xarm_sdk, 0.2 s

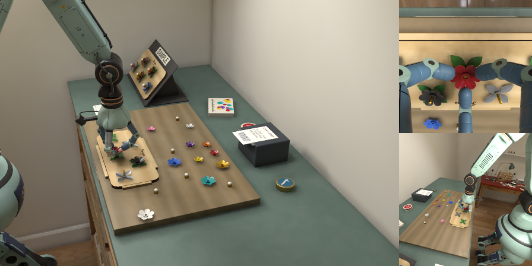R 339 -44 52, 0 1 -100, 50 87 1, 28, tips 0 -23 132, 19 11 132, -19 11 133. Base. Camera 172 -1209 761, 30 82 -49, 94 -33 1
arm.set_servo_cartesian([339.4, -44.2, 51.9, 179.6, 0.0, 150.1])
arm.set_gripper_position(170)
arm.move_thumb(0.0, -22.9, 132.3)
arm.move_index(19.5, 11.0, 132.5)
arm.move_middle(-18.7, 10.5, 132.5)
base.move(0.0, 0.0, 0.0)

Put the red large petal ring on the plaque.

arm.set_servo_cartesian([339.4, -44.2, 40.9, 179.6, 0.0, 150.1])
arm.set_gripper_position(83)
arm.move_thumb(0.0, -20.3, 130.9)
arm.move_index(14.6, 8.7, 129.7)
arm.move_middle(-14.8, 8.8, 129.9)
base.move(0.1, 0.0, 0.0)
